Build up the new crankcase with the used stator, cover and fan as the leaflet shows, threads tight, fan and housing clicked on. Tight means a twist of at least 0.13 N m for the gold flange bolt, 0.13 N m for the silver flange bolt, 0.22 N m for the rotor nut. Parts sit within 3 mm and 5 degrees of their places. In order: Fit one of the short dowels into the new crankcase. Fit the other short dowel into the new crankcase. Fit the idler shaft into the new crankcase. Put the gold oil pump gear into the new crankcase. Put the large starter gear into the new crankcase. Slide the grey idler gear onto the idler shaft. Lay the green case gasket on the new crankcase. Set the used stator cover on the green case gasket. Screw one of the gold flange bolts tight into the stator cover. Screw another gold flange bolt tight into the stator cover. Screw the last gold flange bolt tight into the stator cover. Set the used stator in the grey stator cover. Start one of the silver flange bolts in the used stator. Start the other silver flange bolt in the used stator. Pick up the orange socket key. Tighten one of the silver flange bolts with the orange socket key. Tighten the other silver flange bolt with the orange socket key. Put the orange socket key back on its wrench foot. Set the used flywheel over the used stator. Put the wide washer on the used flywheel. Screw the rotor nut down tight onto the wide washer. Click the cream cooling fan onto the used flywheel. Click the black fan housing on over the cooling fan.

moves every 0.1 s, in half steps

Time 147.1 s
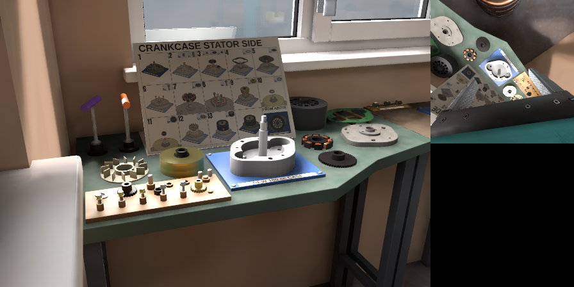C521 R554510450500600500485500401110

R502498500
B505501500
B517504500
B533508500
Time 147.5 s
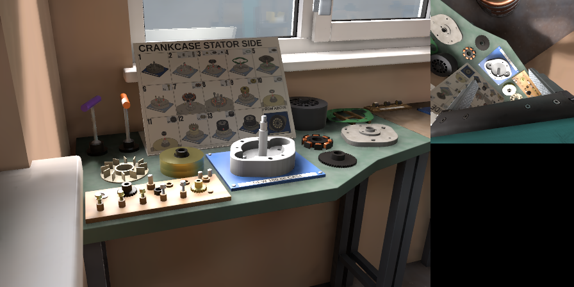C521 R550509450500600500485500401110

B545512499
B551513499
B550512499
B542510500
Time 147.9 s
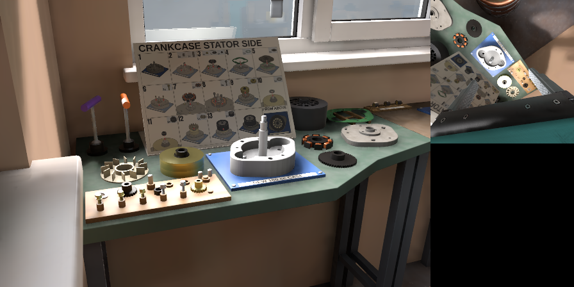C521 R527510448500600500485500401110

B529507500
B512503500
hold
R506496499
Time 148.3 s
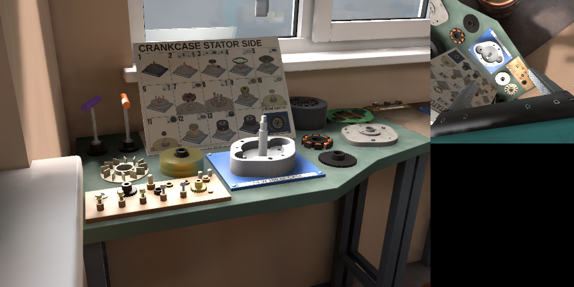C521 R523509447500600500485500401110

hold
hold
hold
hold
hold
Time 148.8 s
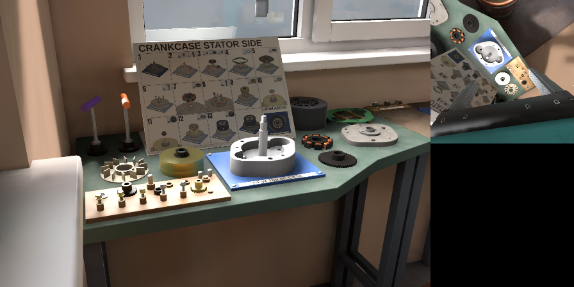C521 R523510447500600500485500401110

R483518493500514500500
R462540488500528500500
R434570480500548500500
R417588475500560500500
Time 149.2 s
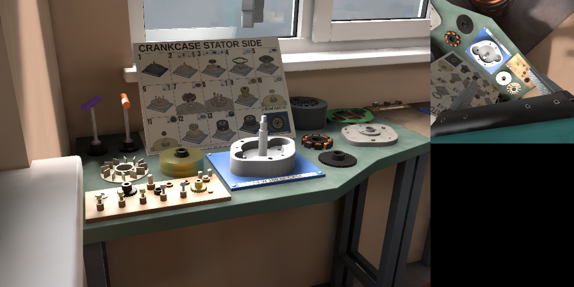C521 R517516446500600500471500404110

R406598470500568500500
R404600469500570500500
R404600469500570502500
R404602469500570502500
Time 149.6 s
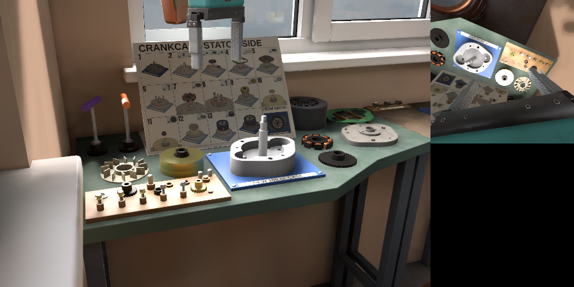C521 R499534441501600500433500425110

R404600469500570502500
R406598470500568500500
R419584474500558500500
R436566480500546502500
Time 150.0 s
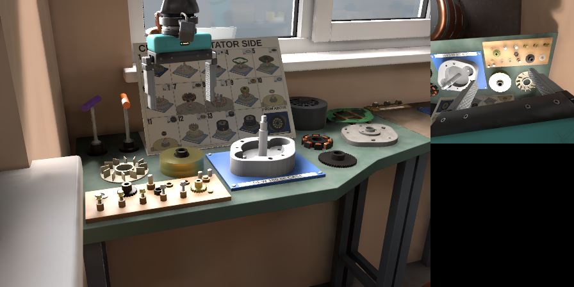C521 R482552435501600500409501459110

R464536490500528502500
R485514494
hold
hold
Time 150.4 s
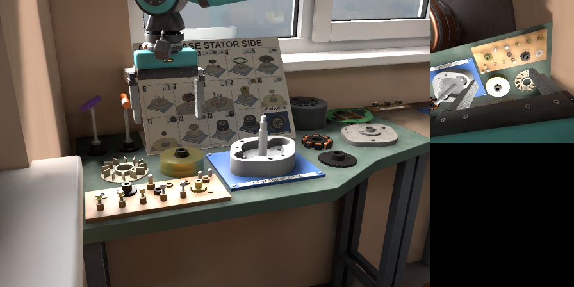C521 R478557434500600500404500471110

R502498500500500500500
R504500501500502500460
R516516510500514500460
R529534520500528500460
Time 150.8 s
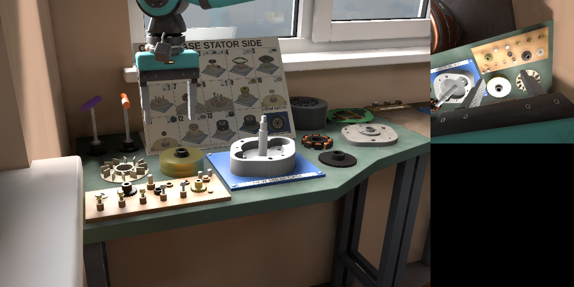C521 R479559435500600500403500475065

R548560533500548500460
R562576543500562500465
R570588548500570500500
R570590548500570500500
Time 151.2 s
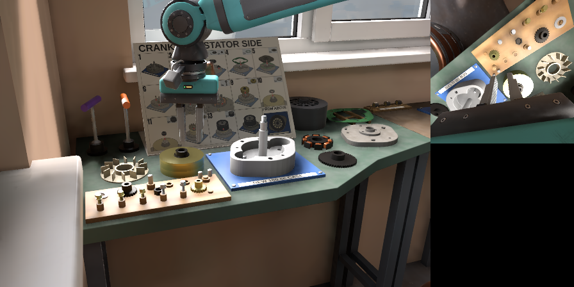C521 R489573442500600499401500513022

R561576541502562500500
R547560531502548500500
R529534518502528500500
R513514508500512500500
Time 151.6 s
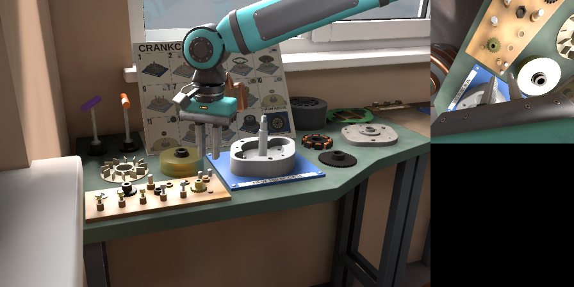C521 R497583448500600500408500539022

hold
hold
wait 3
R504496497
R504494497
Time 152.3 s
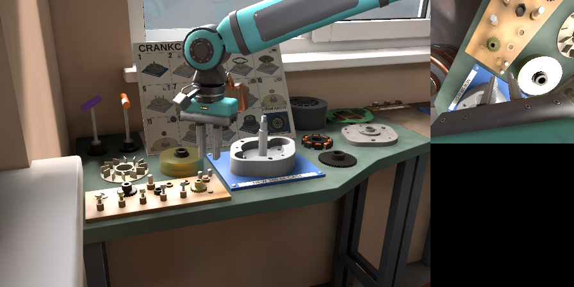C521 R497583448500600500408500540022

hold
hold
hold
R502520500
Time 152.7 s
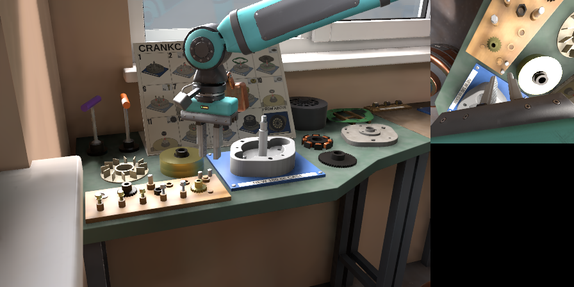C521 R497583448500600500408500540022

R502540500
R500550500
R500540500
R502524500
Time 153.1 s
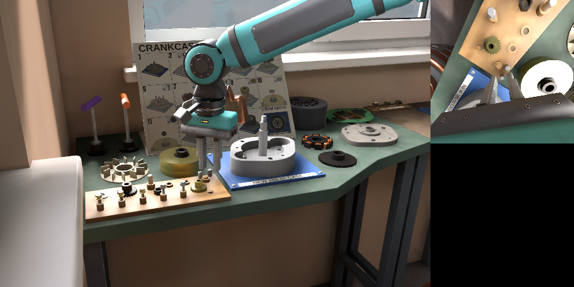C521 R497591448500600500408500540022

hold
hold
hold
R502498498500500500478
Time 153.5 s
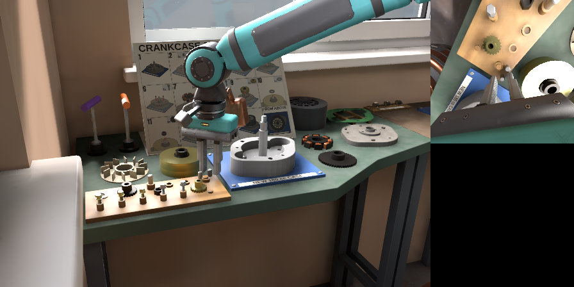C521 R497592448500600500408500540018

hold
hold
hold
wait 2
R500484500
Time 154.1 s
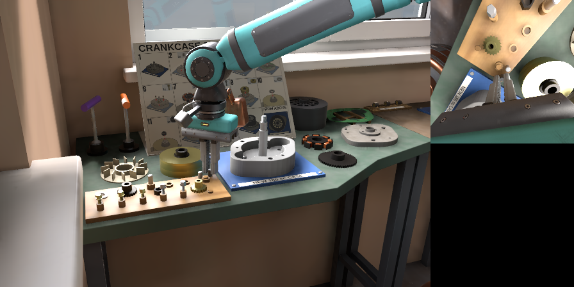C521 R497592448500600500408500540008

R502470502
R510454513500494500500
R523450531500484500500
R544450562500474500500
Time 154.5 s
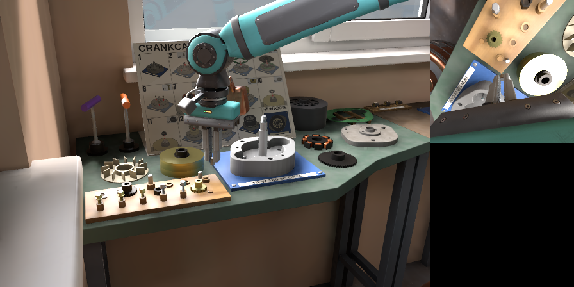C521 R500585451500600500406500534008

R565452591500466500500
R578460607500460500500
R578470611502460500500
R565488593502466500500
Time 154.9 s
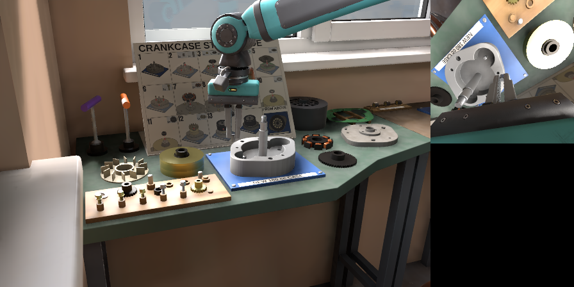C521 R512578470500600499401500511008

R549504569502474500500
R528510538502484500500
hold
hold
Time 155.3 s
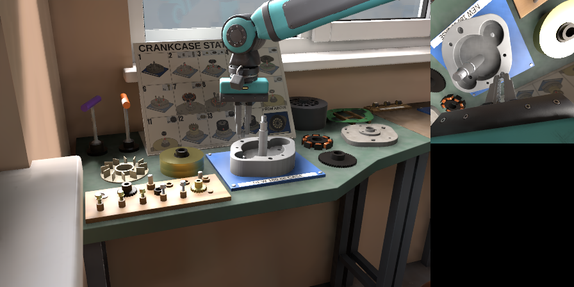C521 R517580477500600500400500502008

hold
R502510498
R502522498
R502530498
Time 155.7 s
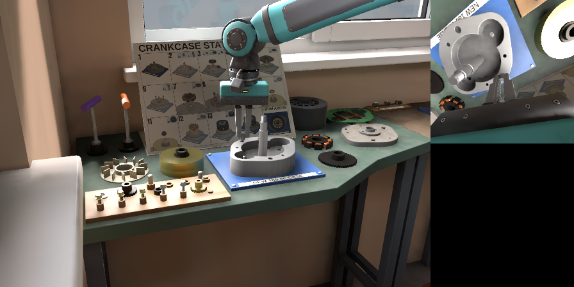C521 R517583477500600500400500502008

R502530498
R502530498
R502534498
R502532498
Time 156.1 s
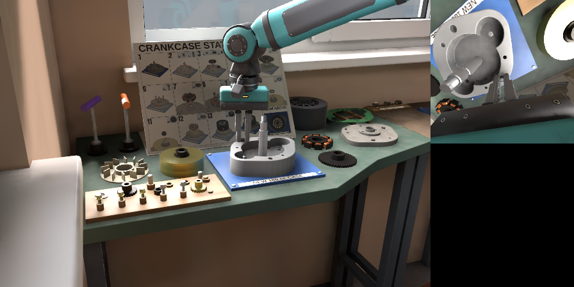C521 R517585477500600500400500502009

R502524498
R502512498
R502500498
R502496498
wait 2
R502496498500500500510
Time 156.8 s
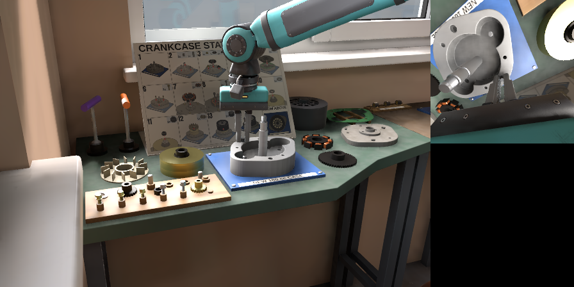C521 R517585477500600500400500502008

hold
hold
hold
R502496500
R502484500
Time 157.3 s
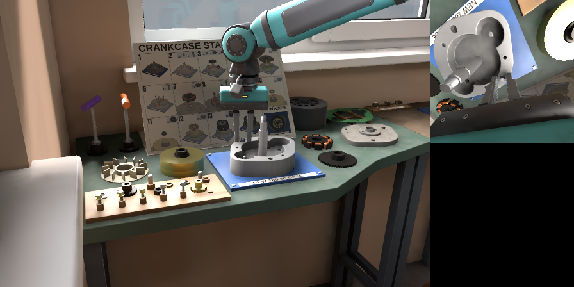C521 R517585477500600500400500502018

R499470496500496500500
R484460478500484500500
R466462455500468500503
R441474422500446500500
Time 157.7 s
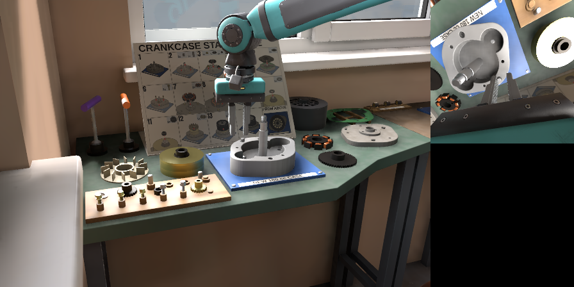C521 R513579472500600500401500489021

R423488397500432502500
R410504383500422502500
R410512383498422500500
R425522400498432500500
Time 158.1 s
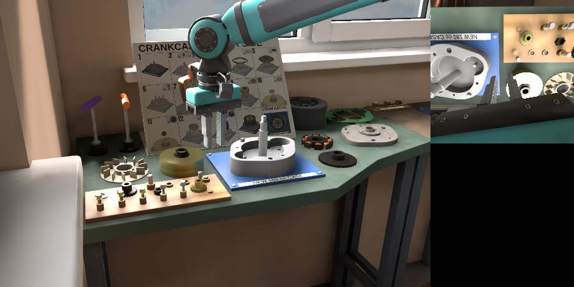C521 R498580452501600500416501445021

R443528424498446500500
R469522456498468502500
hold
hold
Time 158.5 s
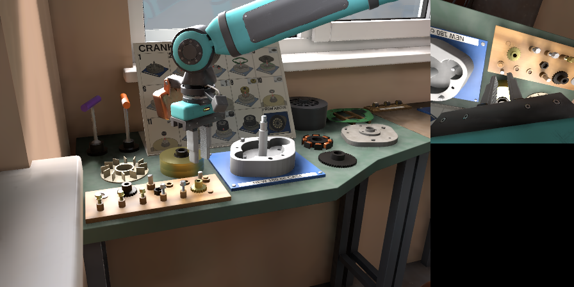C521 R492584445500600500428500430021

hold
R502518500500500500500
R502536500
R502546500
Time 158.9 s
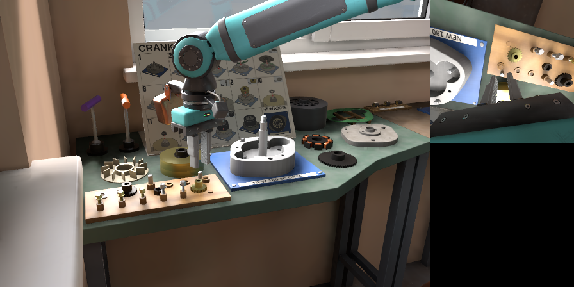C521 R492588445500600500428500430021

R500538500
R502522500
R502510500
hold
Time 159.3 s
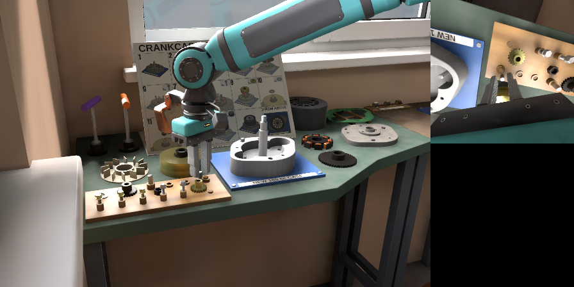C521 R492592445500600500428500430021

hold
R502498498500500500478
hold
hold
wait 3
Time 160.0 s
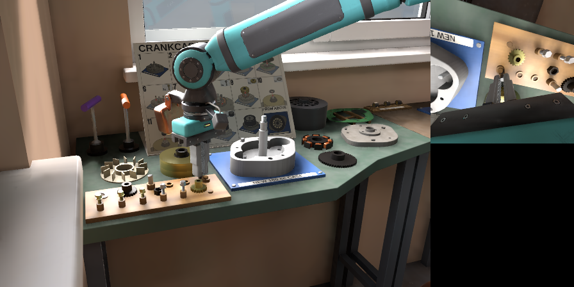C521 R492592445500600500428500430008

R500486500
R502472500
R506456501
R518450501500496500500
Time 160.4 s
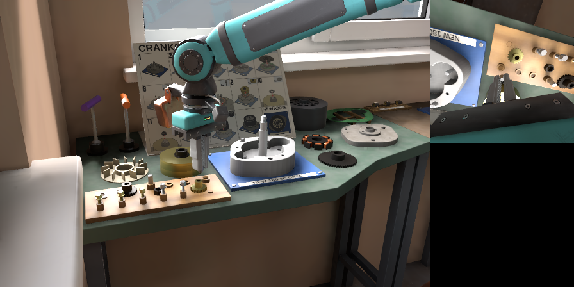C521 R492587445500600500428500430008

R547444505500494500500
R580446509500492500500
R609456513500490500500
R624468515500490500500
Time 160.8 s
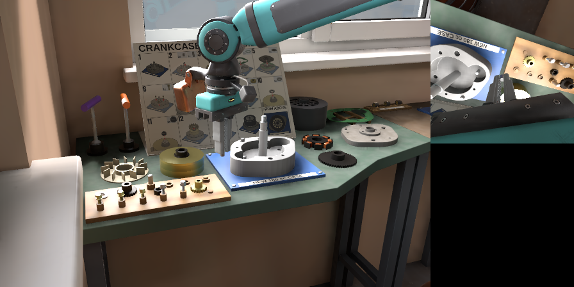C521 R507579447500600499432499426008

R630482514500488500500
R626492514500490500500
R603506512502490500500
R574514508
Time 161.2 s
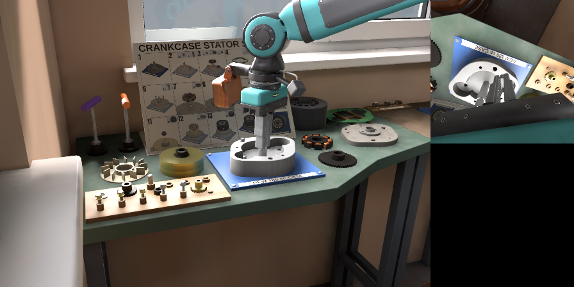C521 R527578449499600500437499422008

R541514504502496498500
R518506501
hold
R502498500
hold
R502500500
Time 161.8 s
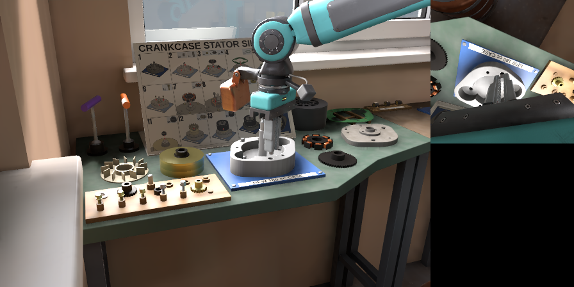C521 R531580450500600500438500422008

R502510500
R500522498
R500530498
R500530498
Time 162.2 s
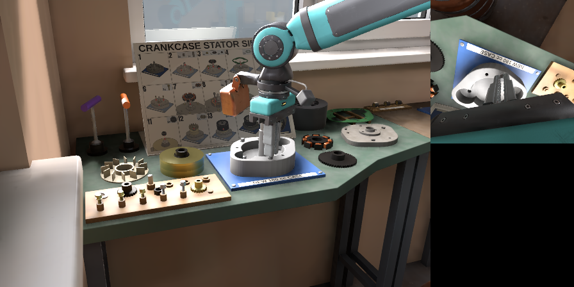C521 R531583450500600500438500422008

R502530500
R502532500
R502528500
R502524500
